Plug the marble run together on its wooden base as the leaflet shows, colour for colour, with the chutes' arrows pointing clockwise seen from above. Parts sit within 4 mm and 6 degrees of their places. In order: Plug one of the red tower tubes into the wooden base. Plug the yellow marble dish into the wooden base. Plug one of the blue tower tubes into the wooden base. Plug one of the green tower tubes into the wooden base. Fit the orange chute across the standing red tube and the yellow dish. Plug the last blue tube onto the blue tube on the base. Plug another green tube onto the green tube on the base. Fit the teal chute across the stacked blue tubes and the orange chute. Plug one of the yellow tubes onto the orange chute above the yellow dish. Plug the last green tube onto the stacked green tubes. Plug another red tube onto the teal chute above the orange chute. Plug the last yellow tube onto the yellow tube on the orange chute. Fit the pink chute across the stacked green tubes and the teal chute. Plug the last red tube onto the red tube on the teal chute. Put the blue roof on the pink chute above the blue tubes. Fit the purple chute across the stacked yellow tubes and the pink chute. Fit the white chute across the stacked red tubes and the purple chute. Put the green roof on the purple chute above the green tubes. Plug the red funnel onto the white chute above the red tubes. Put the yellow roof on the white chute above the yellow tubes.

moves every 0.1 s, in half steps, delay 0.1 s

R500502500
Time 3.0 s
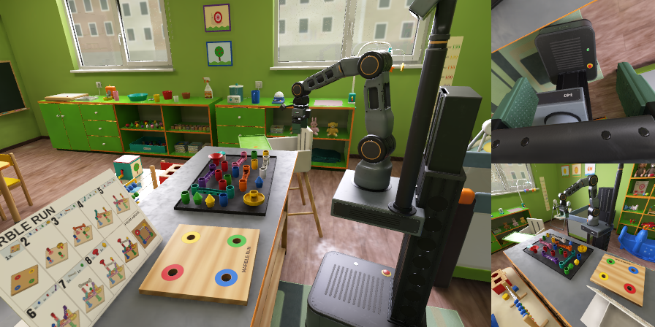C523 R559599580501600500546500589094e614522524

B499500503
B497500512
B494500526
R500502498 B490500539
B488499549
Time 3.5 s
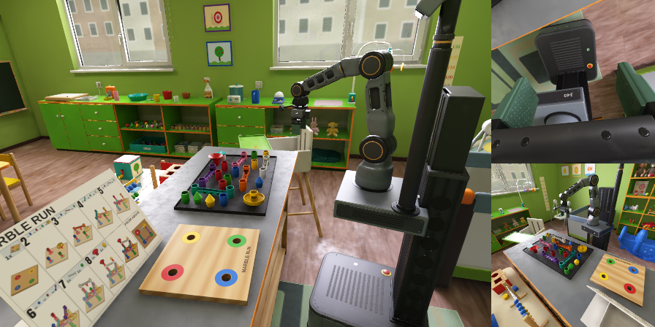C523 R557599575501600500542500591094e615522522

B486499558
B483499565
B481499570
B481499575
R500502498 B481499577
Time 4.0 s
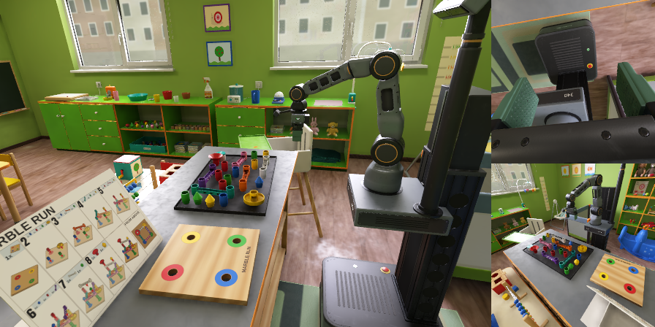C523 R551599551500600500519500598094e620522514

B481498575
R500502500 B481499573
B483499567
B485499560
B487499553
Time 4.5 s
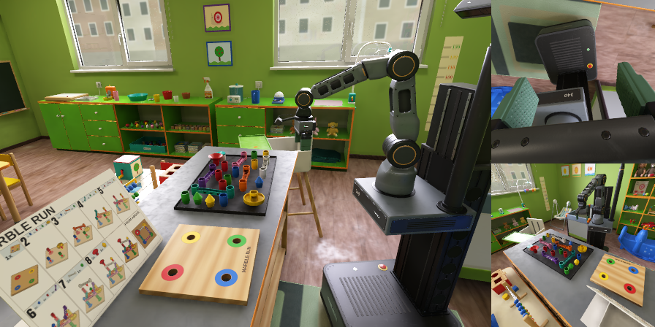C523 R552599525500600501494499600094e628522505

R500502502 B489499542
B492499530
B495499518
B499500508
R498502500 B509500511
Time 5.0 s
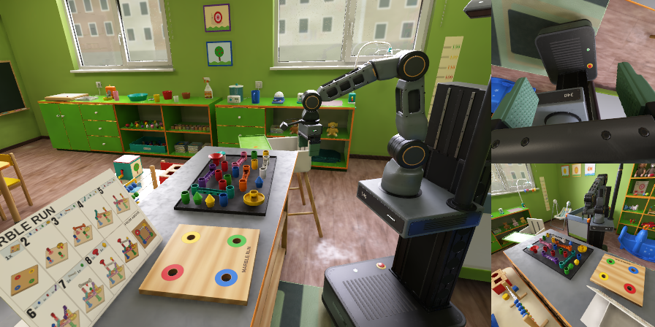C523 R555599510500600500479500598094e633522502

R498504499 B523500525
B537501544
R497504497 B548502559
B555503566
B557503567
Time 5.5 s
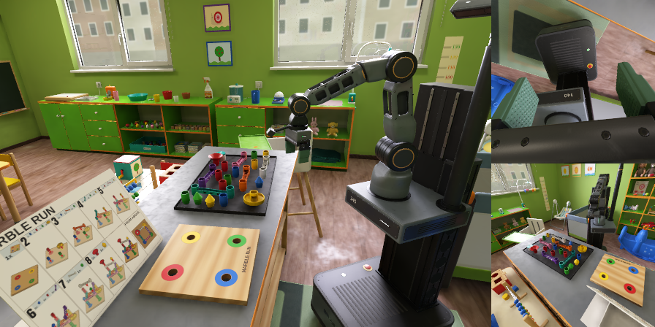C523 R538599491500600500466500594094e620522495

B555503564
B548503556
B537502544
B523501527
R503500503 B510501509
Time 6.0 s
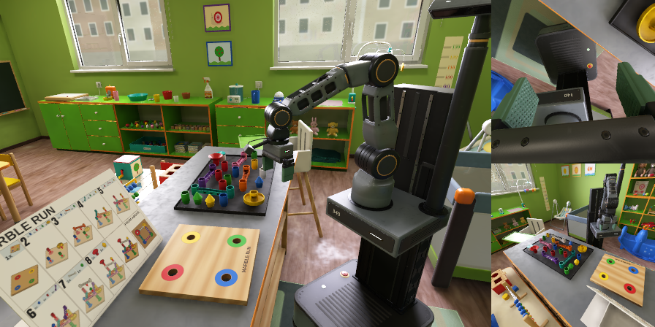C523 R518599458500600501447499585094e596522478

R501500504 B503501494
R501502504 B503501480
B507500469
R498504500 B511500458
B513500449
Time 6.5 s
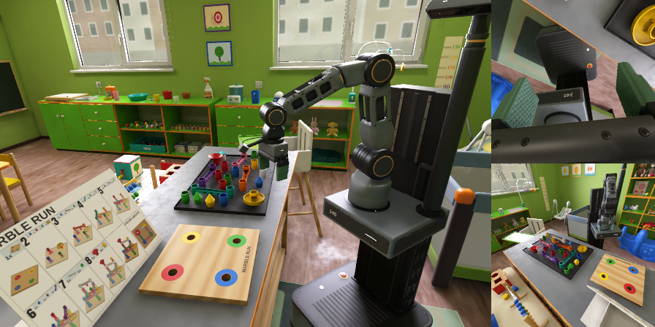C523 R514599462500600501452499588094e593522477

B515500442
R500502502 B517500434
B519499428
B520499422
B521499421
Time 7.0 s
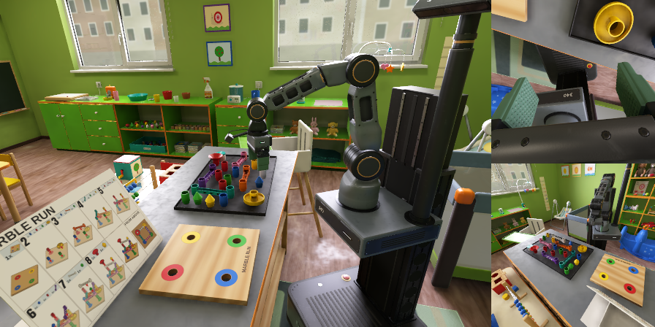C523 R503599485500600501474500597094e583522479

B521499420
B521499420
B519499423
B518499428
B517499434
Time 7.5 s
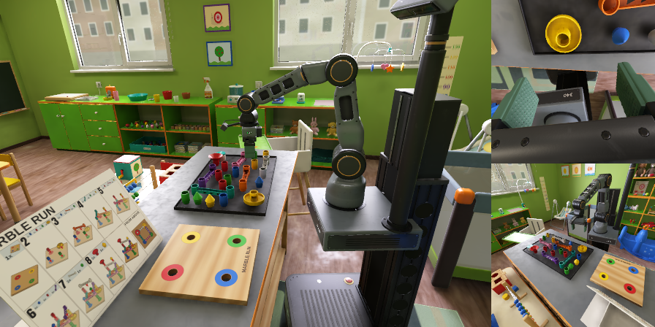C523 R497599514500600500503500600094e572522486

B515499442
B513499451
B510500463
B507500474
R500502498 B504500485
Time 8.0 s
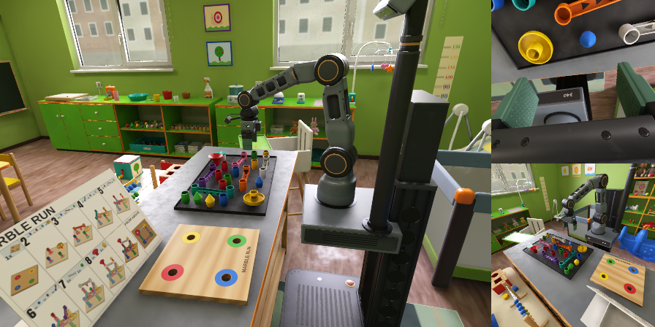C523 R498599533500600500522500598094e566522492

hold
hold
hold
hold
hold
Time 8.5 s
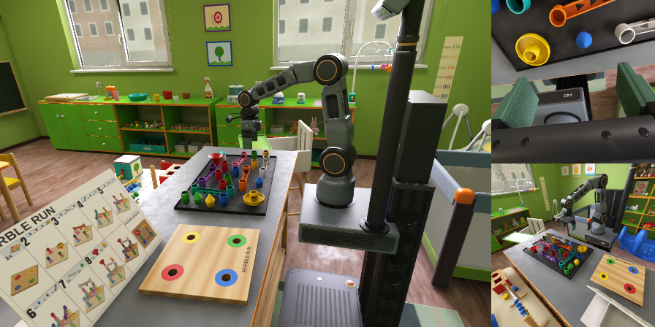C523 R498599535500600500523500597094e565522493

hold
R485512508500500500460
R470526518500500500460
R452540529500500500460
R439550536
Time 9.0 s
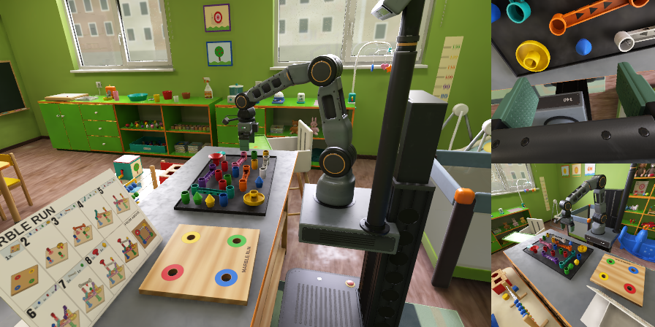C523 R493602537501600500523500597094e562523496

R430556541500500500460
R426560542500500502465
R426560544500498502500
R428560543
R430562541
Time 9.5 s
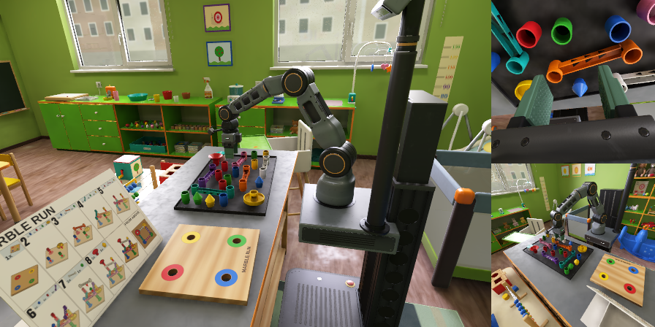C523 R474617548501600500522500597051e541533508

R435560537
R446554530
R458546523
R473538515
R485528508
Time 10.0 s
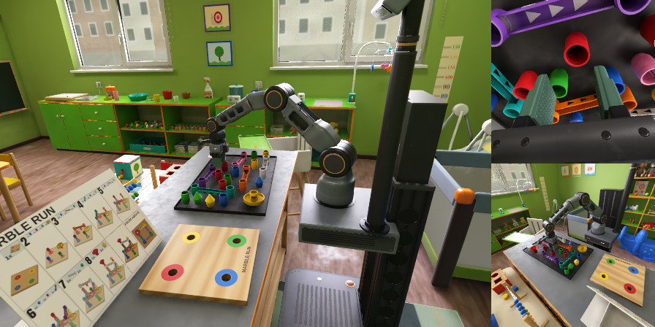C523 R459631557501600500522500597048e526548517

R495514503
hold
R500502500
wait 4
R502504501
hold
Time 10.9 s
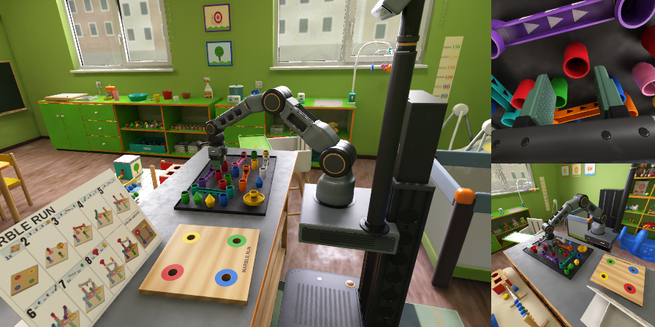C523 R458634558500600500522500597048e524551518

R500502500
hold
hold
R499512502
R495522505
R496532507
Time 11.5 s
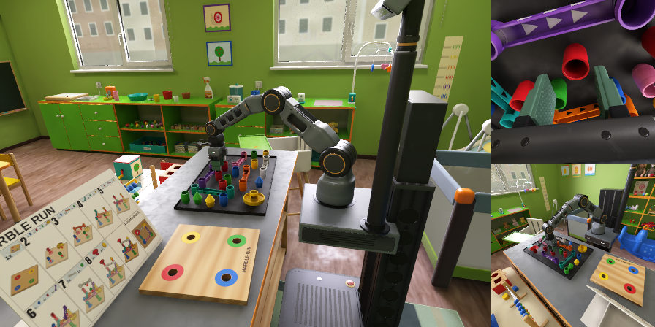C523 R458635558500600500522500597048e524551518

R497540505
R499540502
R500538500
R500528500
R500520500
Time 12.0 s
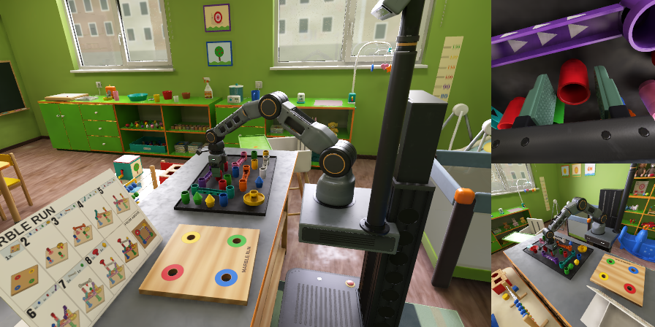C523 R457645559500600500522500597048e521556520

R500512500
hold
hold
R500502500498500500460
R500502500498500500460
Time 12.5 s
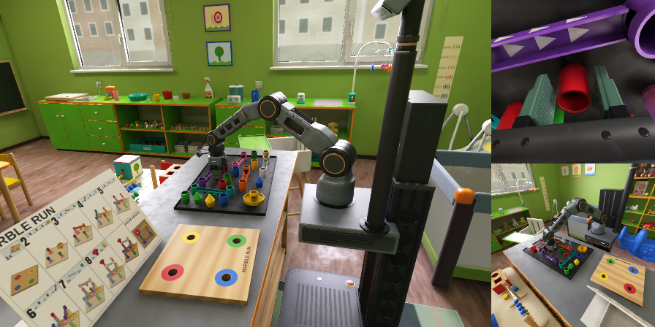C523 R457647559500600500522500597048e520557521

R500502500500500500460
hold
R500502500500500500460
R500502502500500500464
hold
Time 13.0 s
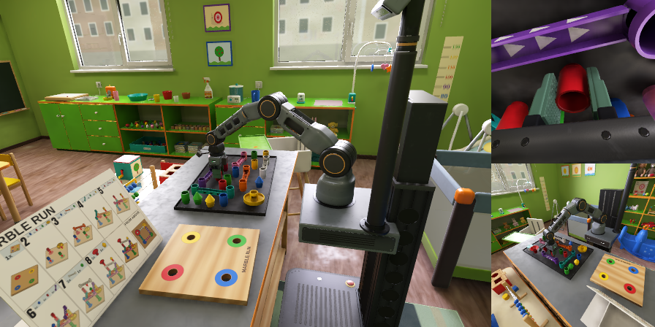C523 R457647559500600499522501597033e520557521

R500502500
hold
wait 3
R500480500
R500454500
R499426496
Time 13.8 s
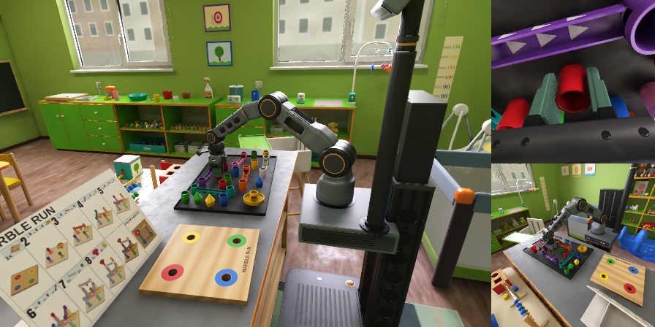C523 R457643559500600500522500597032e521556520

R498414484500498500500
R494424452500492500500
R491446418500486500500
R488472398500484500500
R487490392500484500500
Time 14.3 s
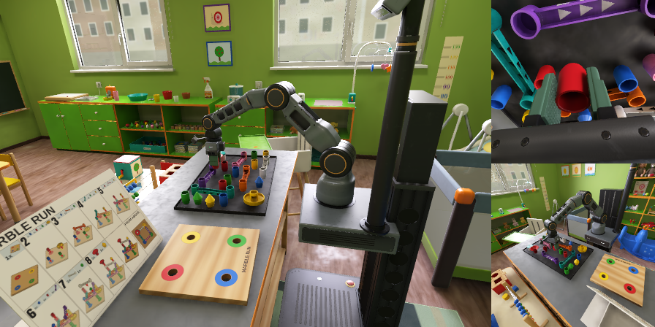C523 R456624546499600500515500599032e526546513

R486502390500484498500
R486506390498484499500
R488510389498484500500
R488510389500484500500
R486510388500484500500
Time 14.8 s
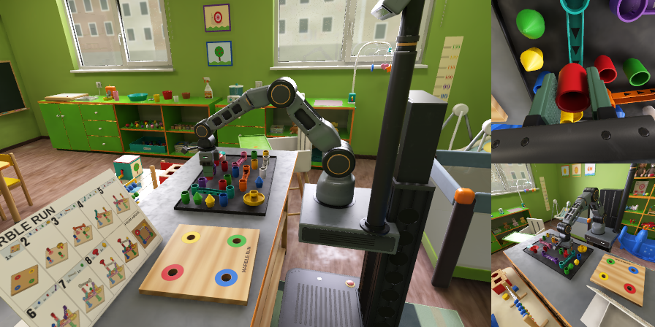C523 R453625516500600500500500600032e527540499

R486510390498484500500
R488512389498484500500
R488512389500484500500
R486512390500484500500
R487512392498484500500
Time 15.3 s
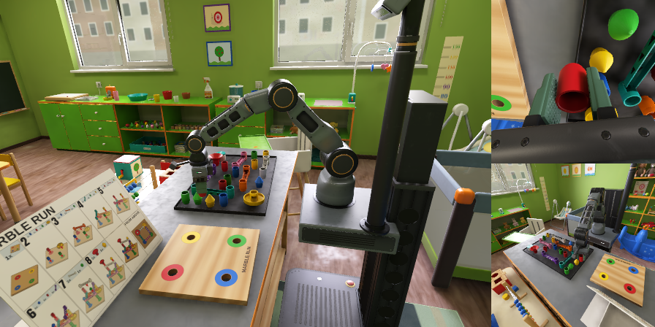C523 R449627485500600501484499599032e525541487

R487510392498484500500
R488510389500484500500
R488512389500484500500
R488512389498484500500
R488510389498484500500
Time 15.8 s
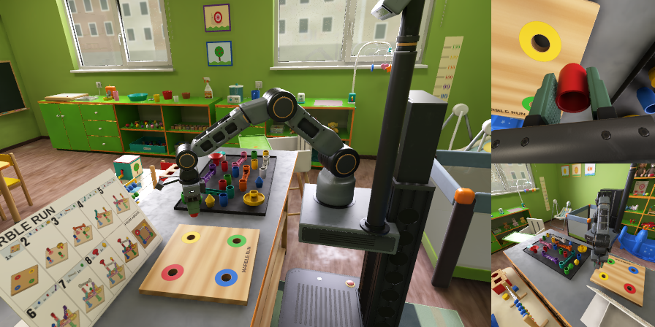C523 R446630455500600500470500595032e521546474

R486510390500484500500
R486512390500484500500
R487514392498484500500
R489516393498484500500
R490518397498484500500
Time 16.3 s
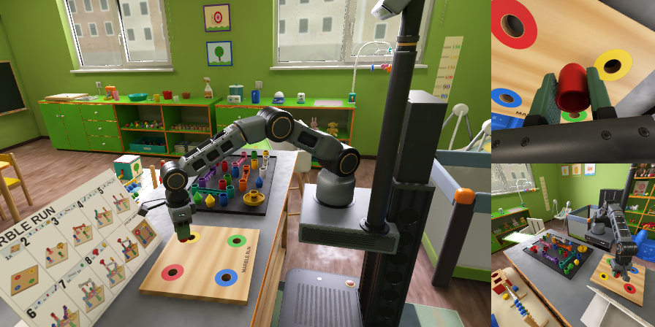C523 R442632427500600500457500590032e516558460

R489520410500486500500
R490522428500490500500
R494524454498494500500
R498522476
R500514492
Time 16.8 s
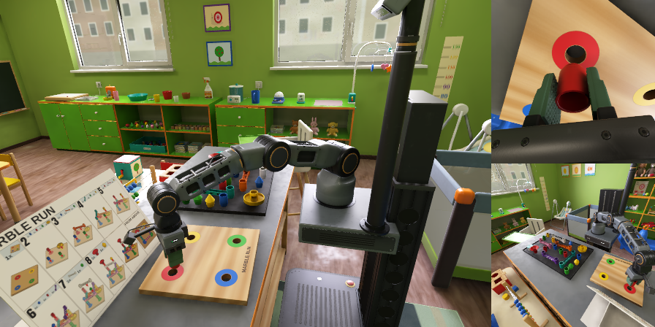C523 R440638405500600500447500585032e512577448

R500506498
hold
hold
R491510504
R481518507
R485522506
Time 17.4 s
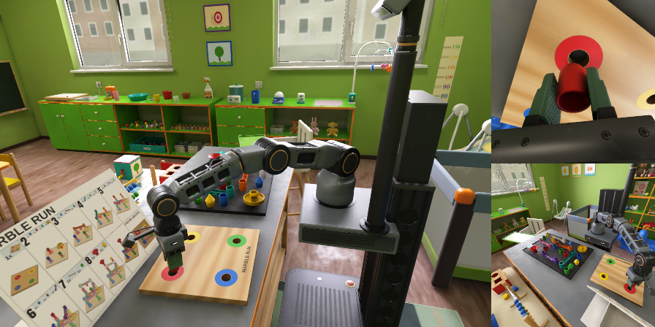C523 R440639404500600499447501585032e511580447

R495520503
R500514502500500502500
R502512501
R500506500
R498506499
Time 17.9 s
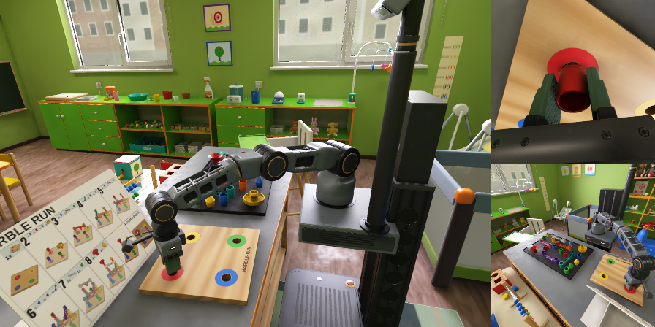C523 R437644405500600500447500585032e510584448

R498512499
R500516500
R500512500
hold
hold
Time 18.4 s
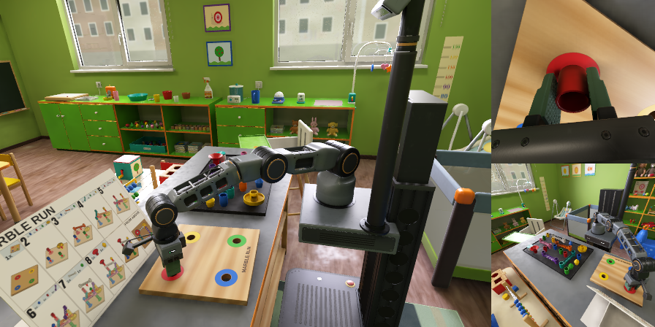C523 R437646405500600500447500585032e510586447

hold
R500502500500500500516
hold
hold
hold
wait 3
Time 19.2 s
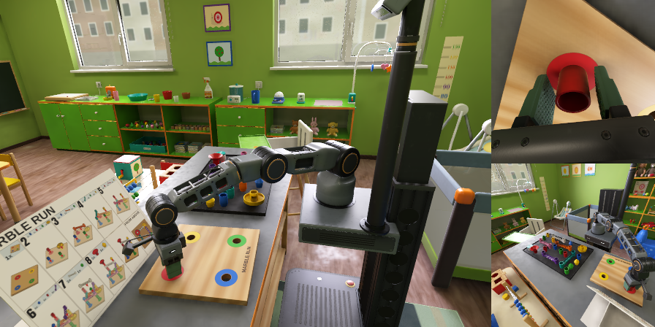C523 R437646405500600500447500585049e510586447

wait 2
R500482502
R503462503
R513446519500504500500
R525444541500510500500
R540456566500516500500
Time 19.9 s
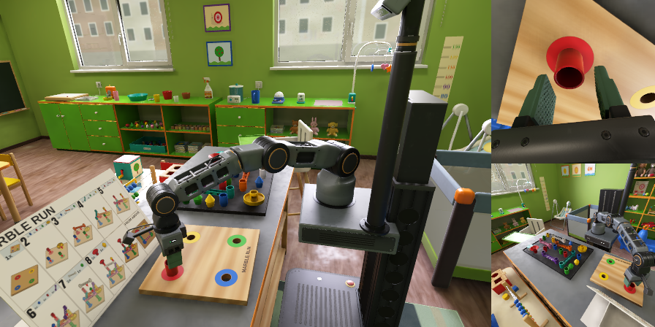C523 R439637408500600500449500586048e511578449

R549476580500520500500
R555492587500520498500
R558500588501520498500
R558504588501520498500
R557506587502520500500
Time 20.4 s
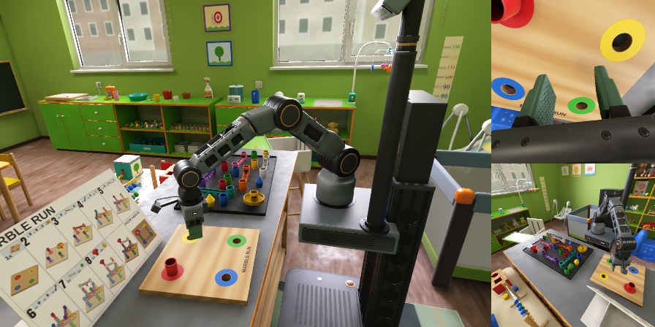C523 R453632430499600500465500594048e522549461

R556506589502520500500
R555506587500520498500
R555508587500522498500
R556508589502522500500
R556506589502520500500
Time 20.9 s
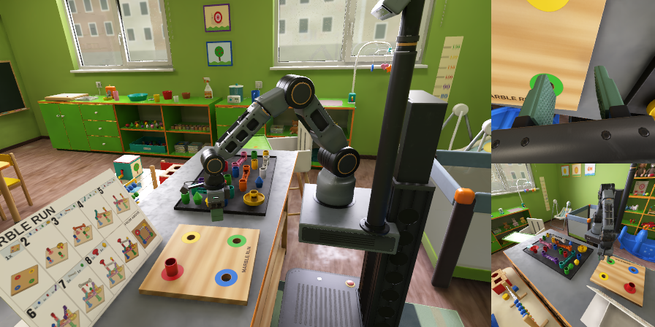C523 R468633455499600499485501599048e533536473

R555506587501520498500
R555506587501520498500
R553506588500520500500
R553506588500520500500
R555506587502520500500
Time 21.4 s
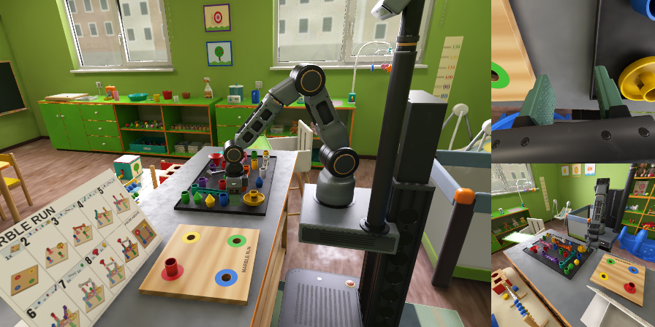C523 R484634479499600499504501600048e544528483

R553506586502518500500
R550506582502518500500
R543504570500516498500
R535504555500512498500
R525504541
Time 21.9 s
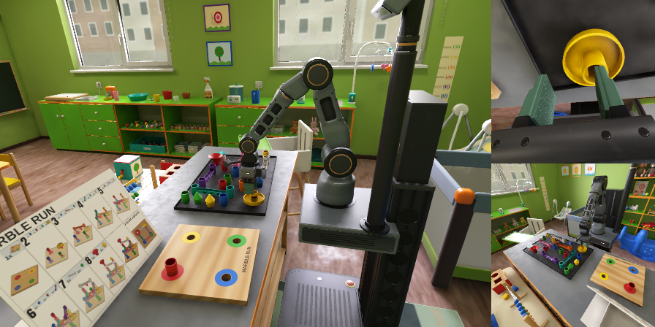C523 R497635500500600499521501598048e553525490

R515504527502502500500
R507504513
hold
hold
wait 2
R498514500
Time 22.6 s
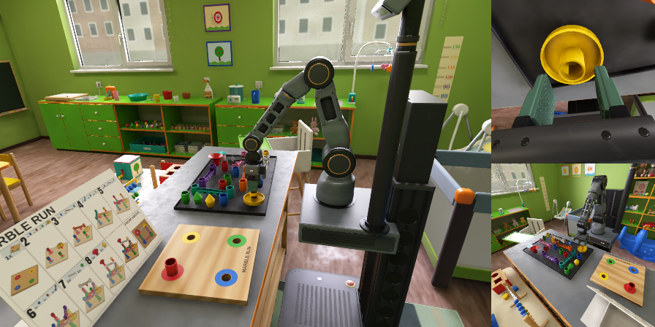C523 R500635505500600500522500597048e555524492

R496528499
R498538499
R500542498
R500536500
R498526500
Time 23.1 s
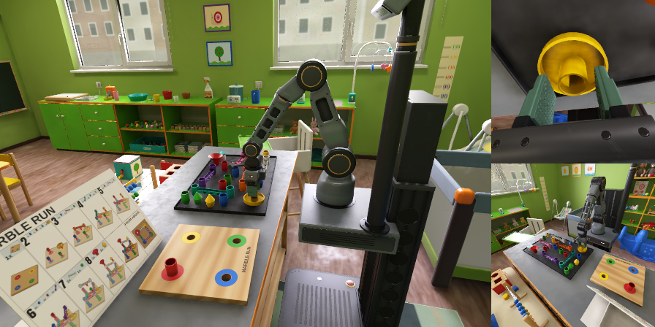C523 R500642504500600500522500597048e549526493

R500514500
hold
hold
R500502500500500500460
R500502500500500500460
R500502500500500500460
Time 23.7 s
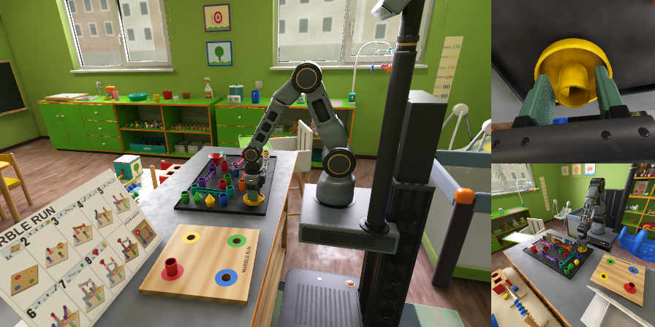C523 R500645504500600500522500597048e546527493

R500502500500500500460
R500502500500500500462
hold
hold
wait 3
R500482500
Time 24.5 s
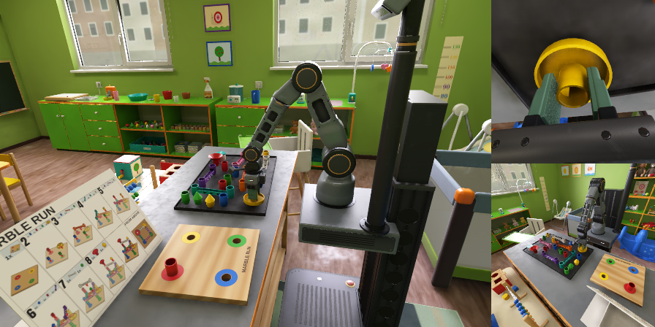C523 R500645504500600500522500597033e546527493

R498464499500498500500
R486460485500482500500
R474466472500464500500
R465476461500454500500
R464486457500448500500
